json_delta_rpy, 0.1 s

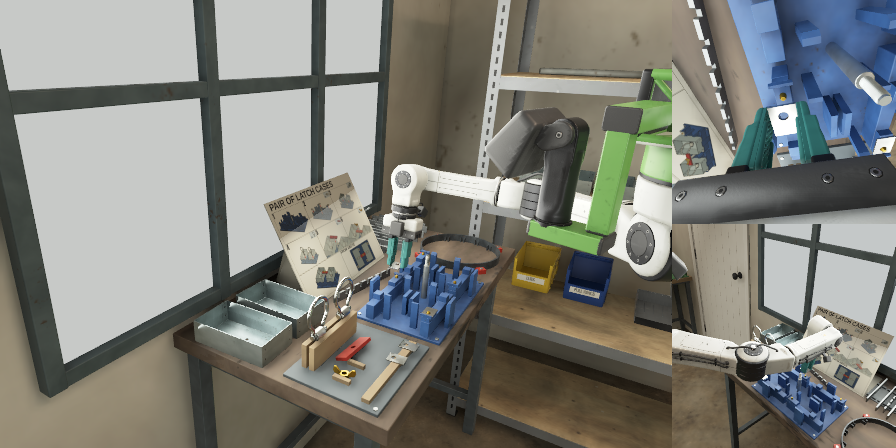R 936 -85 99, -5 16 -99, -96 -27 0, 27. Base. Camera 185 841 630, 69 -64 -34, -67 -74 2

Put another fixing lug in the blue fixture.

{"arm": {"position": {"x": -0.4, "y": 0.2, "z": -1.9}, "grip": 0.00}}
